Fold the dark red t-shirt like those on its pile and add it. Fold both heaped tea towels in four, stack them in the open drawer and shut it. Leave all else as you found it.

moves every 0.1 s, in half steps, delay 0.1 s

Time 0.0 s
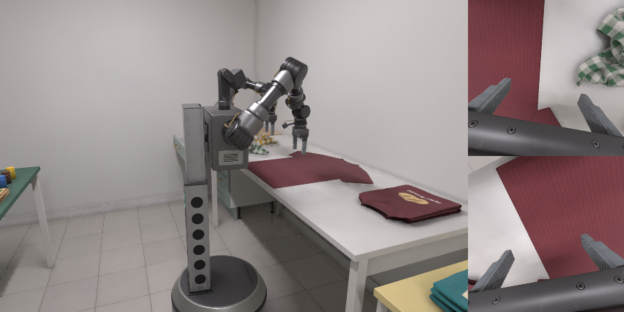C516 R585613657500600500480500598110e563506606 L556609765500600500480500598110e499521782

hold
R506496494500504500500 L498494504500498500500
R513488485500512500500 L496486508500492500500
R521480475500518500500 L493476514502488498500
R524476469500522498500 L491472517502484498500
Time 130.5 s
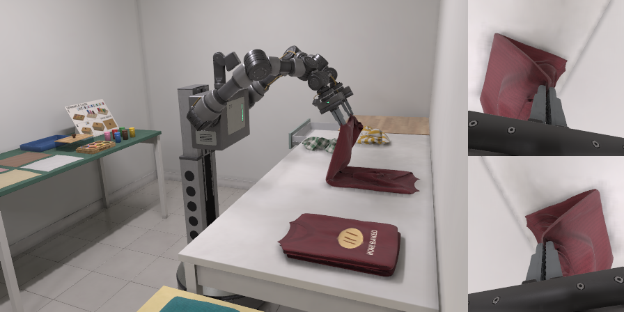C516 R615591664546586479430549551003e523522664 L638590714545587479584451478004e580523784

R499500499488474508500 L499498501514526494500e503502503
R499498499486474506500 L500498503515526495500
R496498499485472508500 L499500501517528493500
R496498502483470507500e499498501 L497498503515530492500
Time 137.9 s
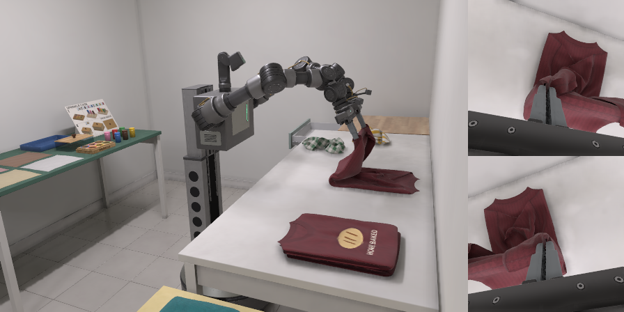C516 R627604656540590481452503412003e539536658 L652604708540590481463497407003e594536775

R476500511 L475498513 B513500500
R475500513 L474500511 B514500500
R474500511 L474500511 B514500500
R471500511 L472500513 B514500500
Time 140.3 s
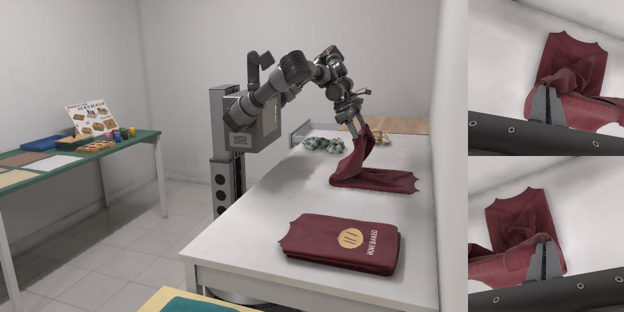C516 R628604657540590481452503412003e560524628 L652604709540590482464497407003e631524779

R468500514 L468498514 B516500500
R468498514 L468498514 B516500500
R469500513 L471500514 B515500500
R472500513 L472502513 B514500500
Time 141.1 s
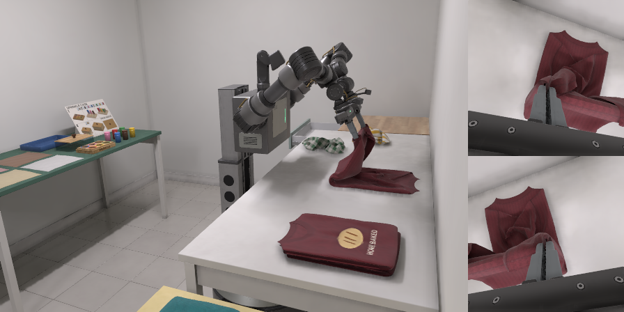C516 R628604657540590481452503412003e568521623 L652604709540590482464497407003e640521777

R478500510 L479500511 B511500500
R478500510 L479500508 B510500500
R481500509e492488506 L479498508 B509500500
R482498508 L482500508 B509500500
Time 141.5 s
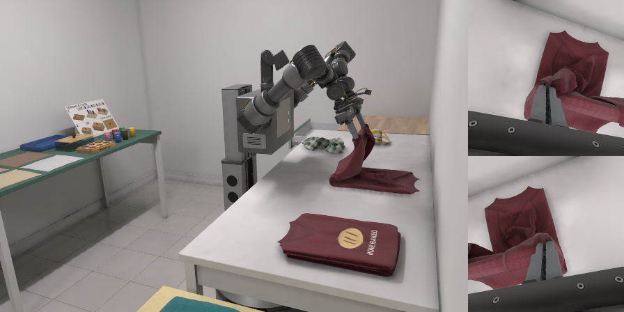C516 R628604657540590481452503412003e570520622 L652604709540590482464497407003e642520776

R485498508 L485500508 B508500500
R486500506 L488500508e492490503 B507500500
R490500505 L489500506 B506500500
R489498503 L489498503 B505500500
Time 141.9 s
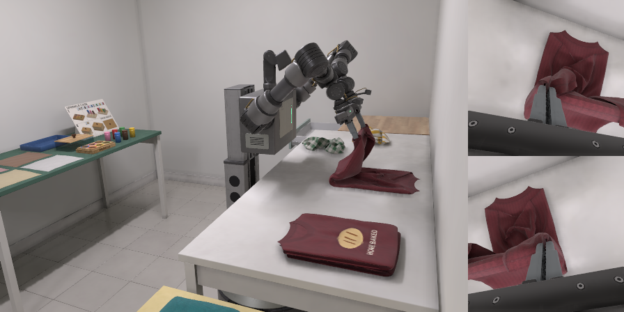C516 R628604657540590481452503412003e572518621 L652604709540590482464497407003e644518774

R492500503 L492500503 B504500500
R492500503 L494500503 B503500500
L494500503 B502500500
hold
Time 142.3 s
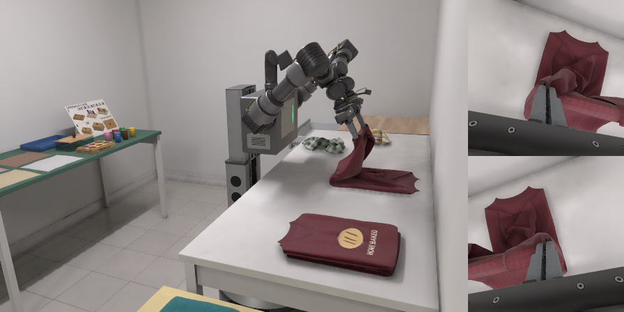C516 R628604657540590481452503412003e573518621 L652604709540590482464497407003e645518774

R499500501
hold
hold
hold
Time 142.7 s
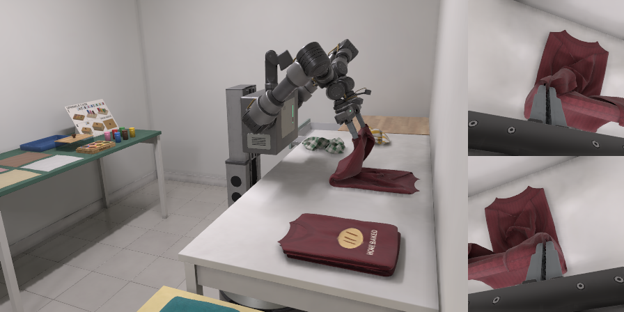C516 R628604657540590481452503412003e573518621 L652604709540590482464497407003e645518774

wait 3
R511510494500500503500 L512512495501500501500
R525524487502498507500 L525524487503502506500
R537534483503498508500 L537534483503502508500
R542538481503498508500 L542536481505502510500
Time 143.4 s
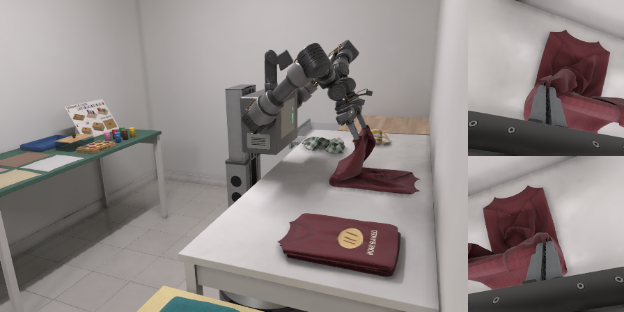C516 R629606656538591482452502412003e575520620 L654606708538591483463498407003e647520773

R542540481503498508500 L542540481505502510500
R542542481503498511500 L542542481506504508500
R544544478503498511500 L544544478505504510500
R548548476503498511500 L548548476505502510500
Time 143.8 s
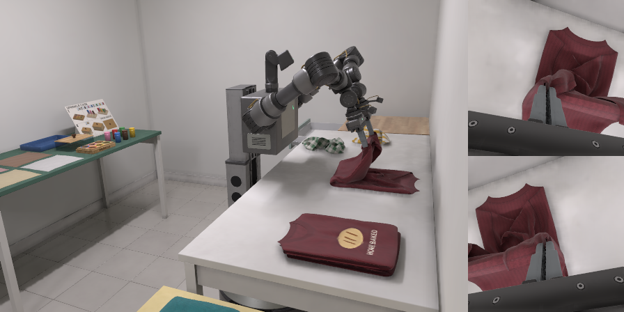C516 R639615651531594485453501412003e582530617 L663615704531594486462499408003e654530769

R548550476505498510500 L550550478505502510500
R550552478505496510500 L550550478506504508500
R547550478505496510500e532538510 L547548478505504510500e513536471
R546548479503498511500 L546548479505502510500
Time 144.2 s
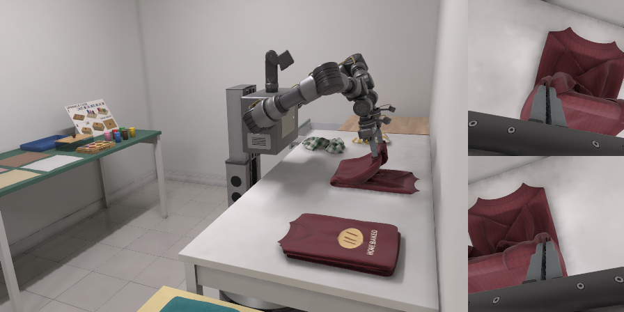C516 R649625647524597489455501411003e589539618 L673625699524597489460500408003e657539763

R543546479503498508500 L544548481503502508500
R544548481503498508500 L544546481505504507500
R542546481503496508500 L542544481505504507500
R537540483502498507500 L537540483505502507500
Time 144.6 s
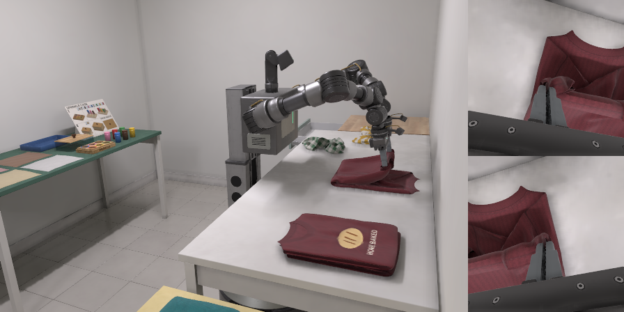C516 R658635643517598492456500410003e596546621 L682635695517598492458500409003e659547756

R532536486502498507500 L532538486503502506500
R528532487502498504500 L528532487503502506500
R518520492500498503500 L518520492
hold
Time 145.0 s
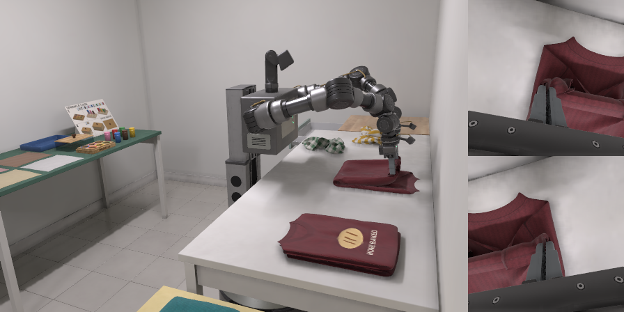C516 R664642640513599494457500409003e600552625 L688642692513599494457500410003e659553750

R499498499500500500500
hold
R499498501
hold
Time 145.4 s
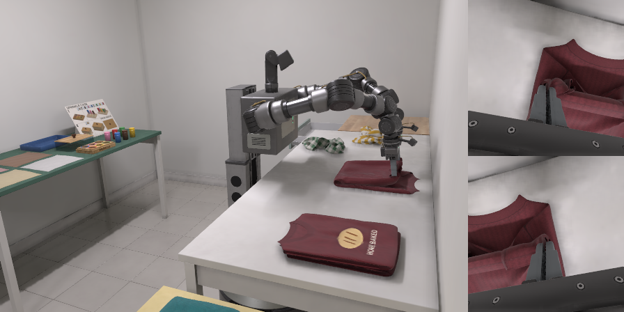C516 R664642639513599494458500409003e600552625 L689642692513599494457500410003e659553750

hold
L501500501
L500500503
hold
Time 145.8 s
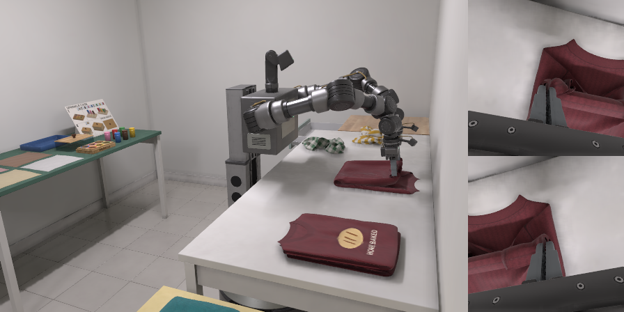C516 R664642639513599494457500409003e600552625 L689642692513599494457500410003e659553750

hold
hold
hold
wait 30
R507510495500500503500 L508510497500500503500
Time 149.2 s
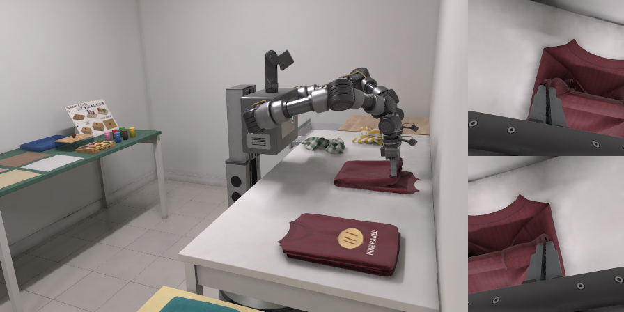C516 R664642639513599494457500409003e600552625 L689643692513599494457500410003e659553751

R515520492503500506500 L517520493503500506500
R524532489503500508500 L524532492503500508500
R525536487503500508500 L525536490503500508500
R521540489503500508500 L522540493505500507500
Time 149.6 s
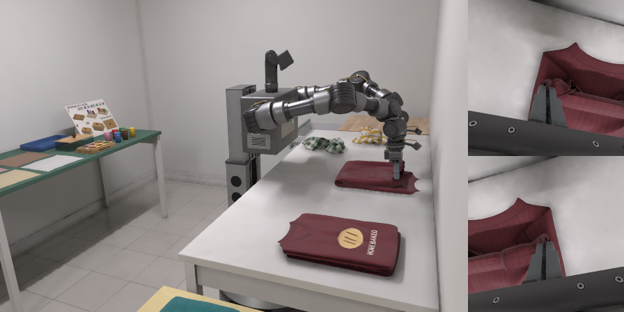C516 R668648637507600496457500410003e604558629 L693648690508600496458500409003e658559745

R518538489503500506500 L519538493503500506500
R514538491502498504500e520548523 L515536495503500506500
R511532494502498504500 L512532495
R506520497500500503500 L507522498e495530482
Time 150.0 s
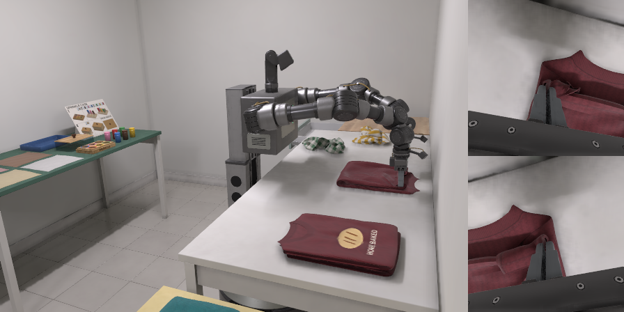C516 R671655636504600499458500409003e608567634 L696655689504600498458500409003e656566738

hold
R500502500 L500502503
hold
hold
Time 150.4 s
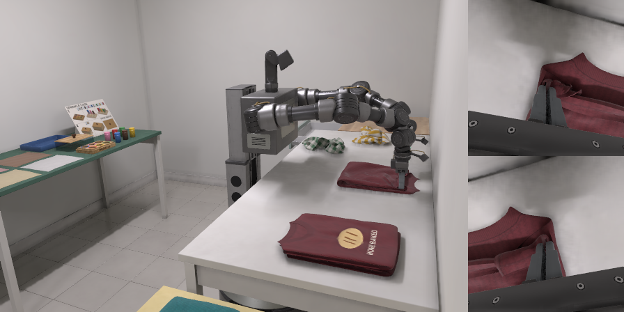C516 R671656636503600498457500409003e609568635 L696656689504600498458500409003e656568738

hold
hold
hold
R501502499500500500511 L500502500501500501510
R503502497500500500525 L503504500501500501524
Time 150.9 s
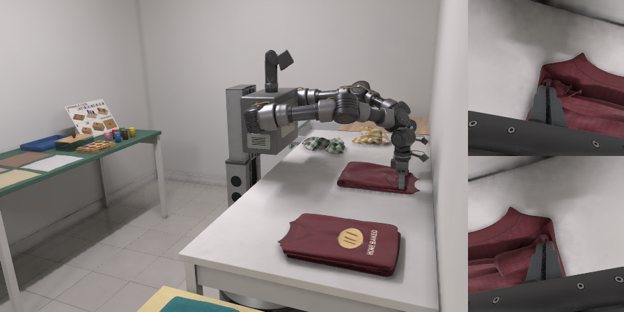C516 R671656636503600498457500410009e609568635 L696656689504600498458500409007e656568738

L504504498
R504500498500500500513 L506502497500500500515
R506498500 L506496497499500499500
R507494498498500496500 L506492497498500496500
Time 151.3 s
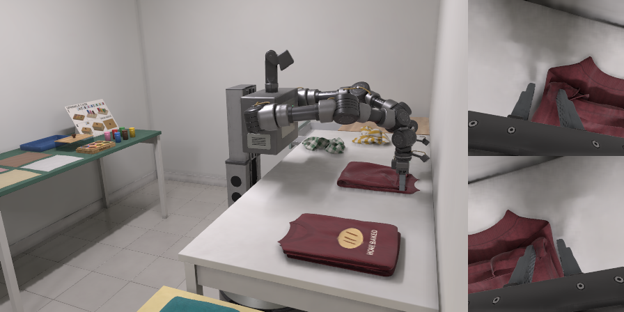C516 R672656635503600498457500410036e609568635 L697657689503600499458500409036e656569736

R508486497497500494500 L508486497497500494500
R510476495495500490500 L510478495497500492500
R506462497495500488500 L507462495494500489500
R503452500495500488500 L501452499494500486500
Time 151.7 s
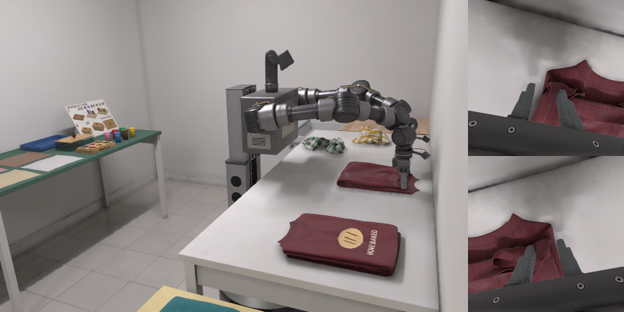C516 R674652634509600496457500410036e607565633 L699652688509600496458500409036e657566739

R500462500497500492500 L500462500
hold
hold
hold
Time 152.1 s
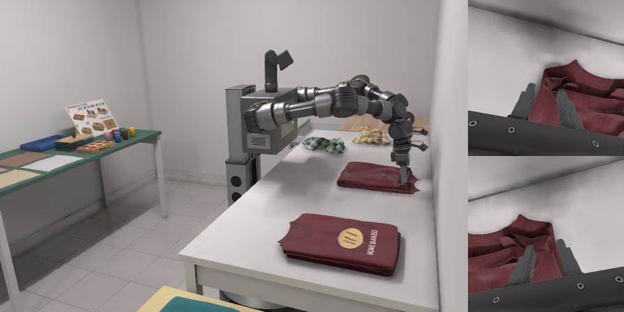C516 R673647635513599494457500410036e605561630 L699647688513599494458500409036e658562743

hold
hold
L496498502
R499500501 L497498503
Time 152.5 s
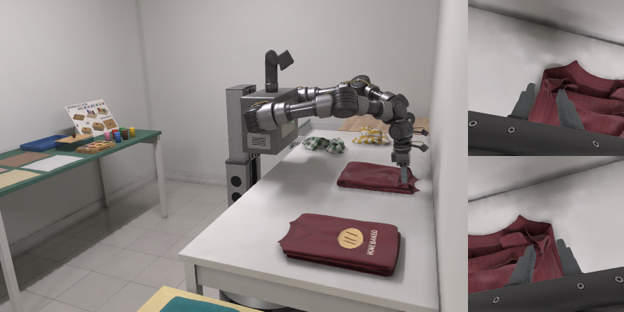C516 R674647634513599494457500410036e605561631 L699648688512599494458500409036e658562743

R499500501
hold
hold
hold
hold
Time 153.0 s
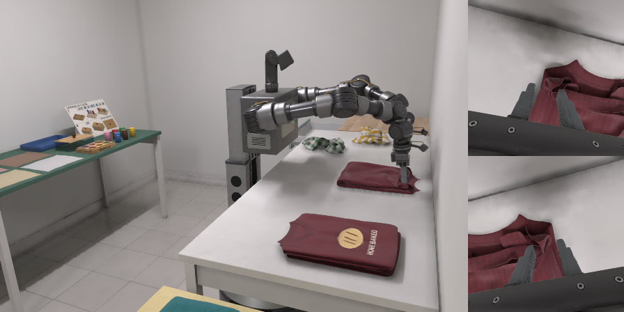C516 R673647635513599494457500410036e605561630 L699647688512599494458500409036e658561743

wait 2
R486472501497502494500 L489472509497498494500
R470442500494506486500 L478442521494494486500
R457414499493508481500 L472414531491492481500
R450408501493508478500 L466408534488492481500
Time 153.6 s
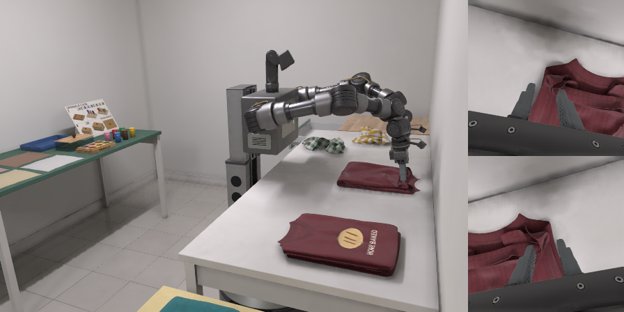C516 R670641634518598491455500411036e599553623 L697641691518598492460500408036e660553753

R456412501495508479500 L470412533488492481500
R465428500495508482500 L477428528489492485500
R480456498 L488456516
R493484499 L495484506499498499500
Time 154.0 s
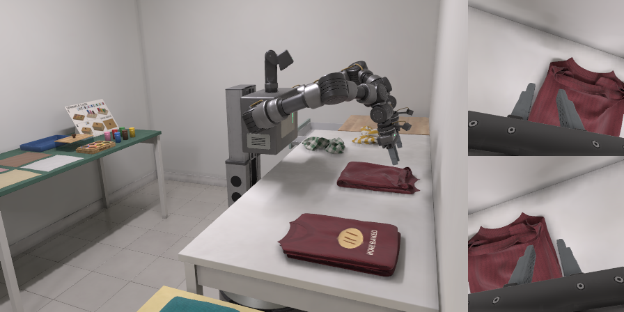C516 R662624635531594486450503413036e589543615 L691624697531594485465497406036e660543766

hold
hold
hold
hold
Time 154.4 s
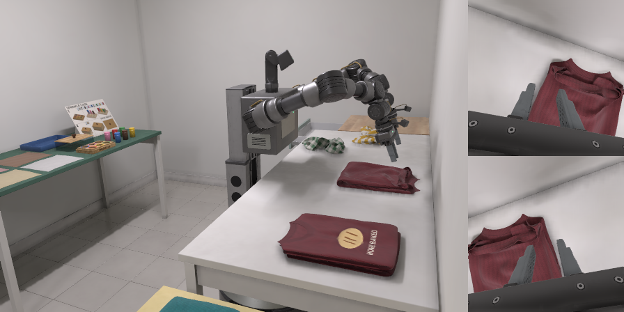C516 R662624634531594486450503413036e589543615 L691624697531594485465497406036e660543765

R489498506504510498500 L488498505497490500500
R479500511507520498503 L478500510494480503503
R470502516508528497500e491494492 L469502513492474506500e499494513
R468502517510530498505 L465502514492472506504
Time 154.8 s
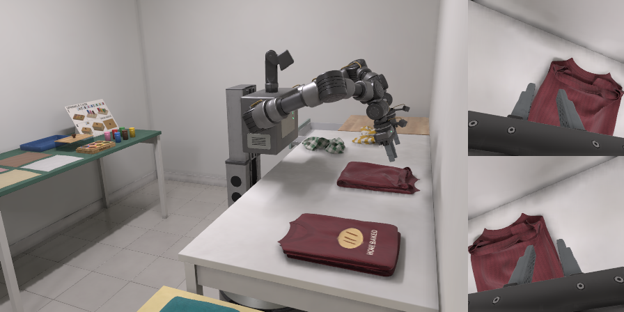C516 R660624635530594486445505417036e589543614 L689624698531594486471495404036e660543766

R464502519511530497500 L461502516492468506500
R463504520513532498506 L460504515490466508500
R460508520513534498500e490490496 L457508515490466508500e499494510
R460508523511536499500e492480503 L454508515490464508503e493484507
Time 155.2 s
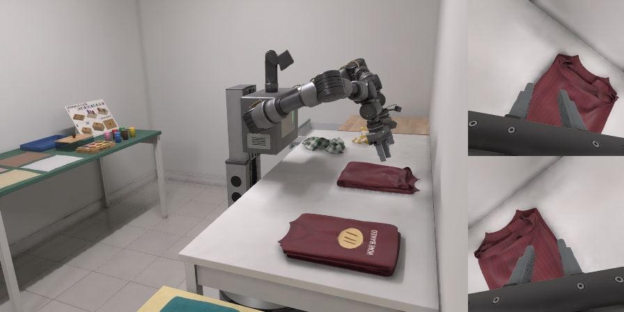C516 R653624639530595486429512431042e587542612 L681624701530595486492488401040e660542769

R456508525511536499500e493484502 L451508518490462508500e495486506
R453510528513538498500e496496496 L449510518491462510500e500496506
R452514526513540498500 L449514518491462510500e502502507
R452516526514540499503 L447516517491460510500e497496503
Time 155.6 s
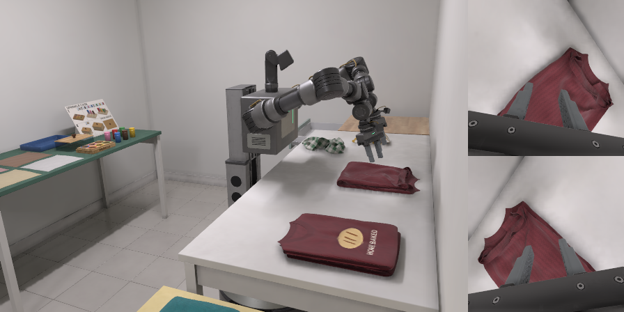C516 R643626645528595487413519455042e585540612 L671626705527595487521481404043e660540770

R450516528513540501500e499498501 L447516517491460510500e496494499
R451516531513540501500e499484510 L446516518492460509503
R449518529513540501500e501484511 L446518518492460509500
R449520529513540501500 L447520520492460509500
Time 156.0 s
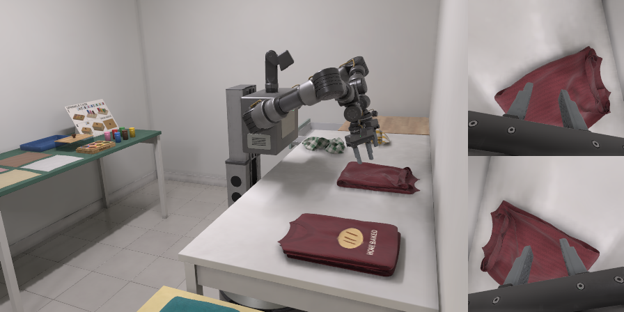C516 R634630651525596488404522482045e585538613 L660630708525596489548478415046e659540770

R450522528511538499500 L449522518493462510500
R452524529510536501500 L448524515493464510500
R452530529510536501500 L448530515495464509500
R453538531511536502500 L450538517495466509500
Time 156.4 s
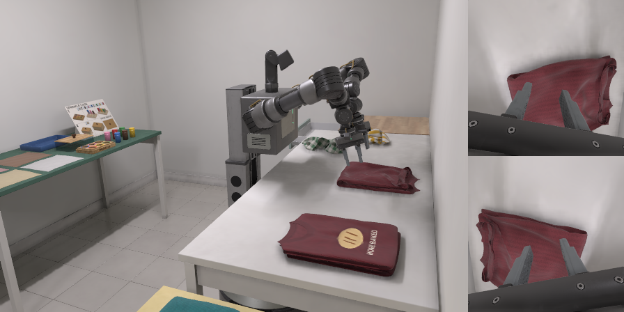C516 R624634656522597490403523509045e587540614 L650634712522597490569477432046e660542768

R455546529510534501500 L451546515496466507500
R456552528509530502500 L455552514496468507500
R459552525509528502500e528530520 L457552512496470507500
R461548522509526502500 L460548512496474507500
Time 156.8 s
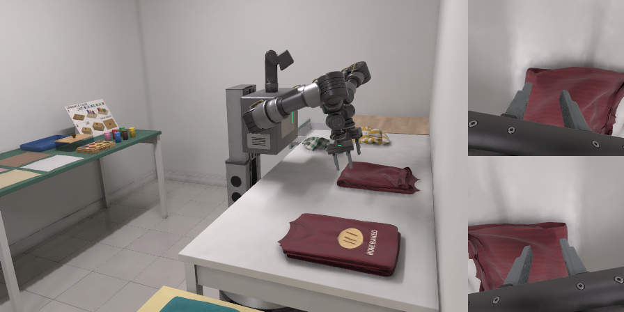C516 R615644662519598491408521532045e593546617 L641644715519598491584479450046e661549762

R475528515504516501500 L474528508499484504500
R489512506 L489512503
hold
hold
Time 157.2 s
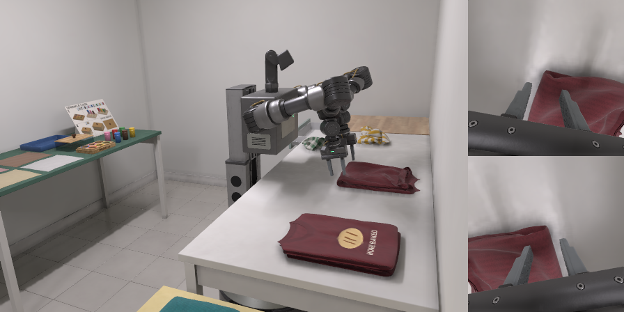C516 R611649665518598492411519541045e595549619 L636649716517598492589481458046e662552759

hold
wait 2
R503500500 L501500499
hold
hold
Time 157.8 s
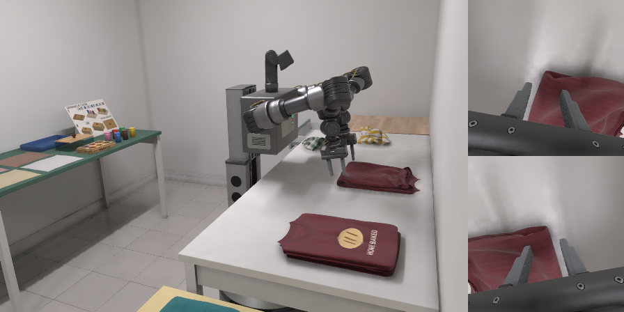C516 R611649665517598492411519541045e595549619 L636649716517598492589481458046e662552759

hold
R501504501500502500500 L501504499
R504508501 L503508497
R508514500 L505514494
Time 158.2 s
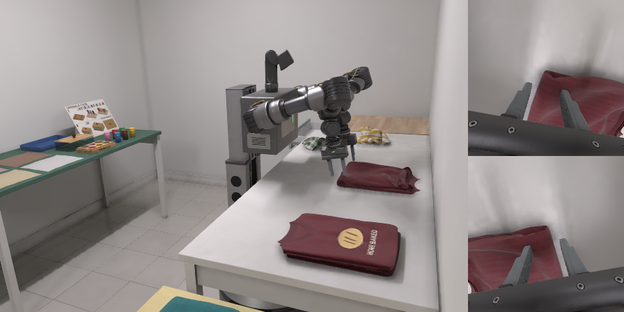C516 R612649665517598492411519542045e596549619 L637650716517598492589481458046e662553759

R511518499 L508518494
R511524499 L507522493
R510526501 L505526494e502518491
R507526501 L504526496
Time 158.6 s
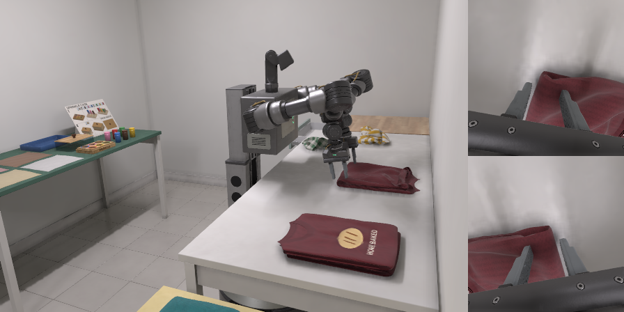C516 R614654665517598492411519542045e597554619 L638654715517598492589481458046e663556758

R506526500 L503526497
R503524500 L499524499
R500522500 L500522500
R499518501 L500518500
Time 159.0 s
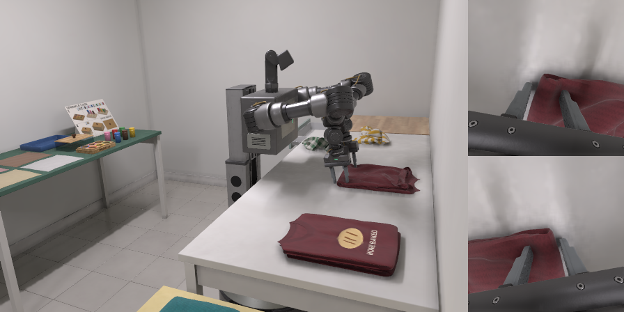C516 R615658664517598492411519542045e598557619 L638658714517598492589481458046e663559757

R500514500500500500494 L500514500500500500493
R503508500 L501508499
R506506497500500500488 L506506497500500500490
R508506497 L508506497
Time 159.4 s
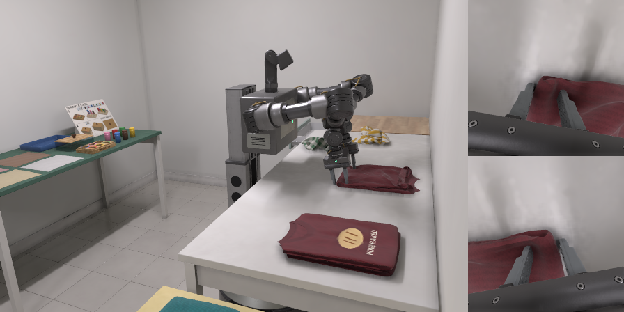C516 R615660665517598492411519542034e599560619 L638660714517598492589481458033e663562756

R508504497500500500493 L508504497500500500493
R508504497 L508504497
R507506495500500500492 L507504498500500500492
R507506495 L508504497
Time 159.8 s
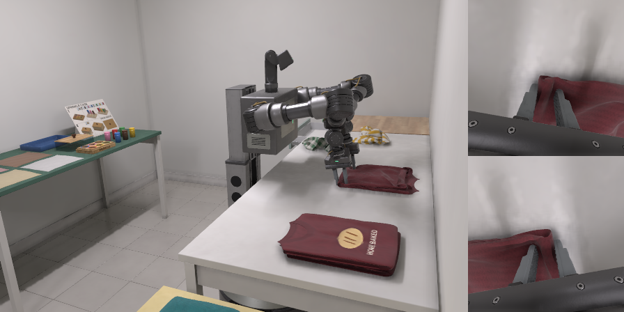C516 R616660664518598492411520542021e599560619 L640660714518598492589480458021e664562757

R507506495501500501492 L508506497500500503492
R508506497 L510506495
R510508495500500503492 L511508497500500500492
R510508495 L511508497
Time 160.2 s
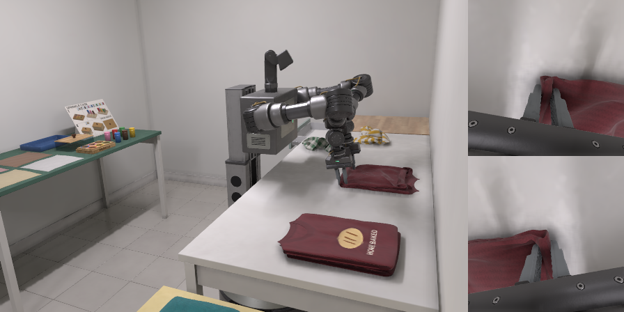C516 R617659664518598492411520542011e598560618 L641659713517598492589481458010e664562758

R507510495500500503495 L508510497500500500495
R506510497501500501495 L508510497501500501495
R506510497
hold
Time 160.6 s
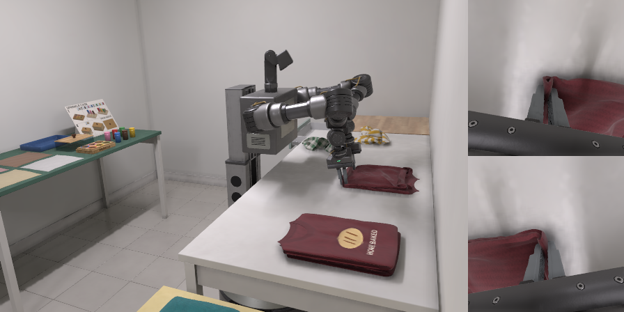C516 R618659663518598492411519542008e598560618 L641659713518598492589481458008e664562758

R504510496
hold
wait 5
R506492497500500503500 L507490498502498504500
R508472494500500506500 L510472498503498506500
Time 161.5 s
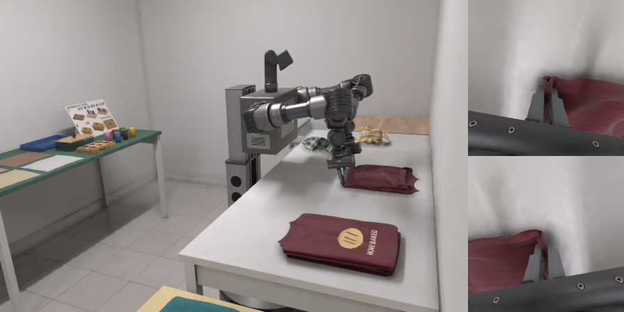C516 R618659663518598492411519542008e598560617 L642659713517598492589481458008e664562758

R511454494502500507500 L511454497503500506500
R508444497502500507500e480448495 L508444497503500506500
R508436497502500504500 L507436495502500504500
R510434495 L508434497e488448519
